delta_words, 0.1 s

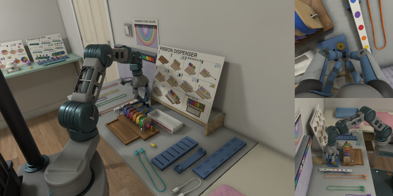R -76 547 1036, 10 99 -3, 55 -3 84, 23, tips 0 -21 157, 21 0 157, 0 21 157, -21 0 157. Base. Camera 605, -4 46 89, 100 9 0

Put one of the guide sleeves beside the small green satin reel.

R down 3 tipaway 0 close 1t500501499i501500500m500501499r500500500 B500500500
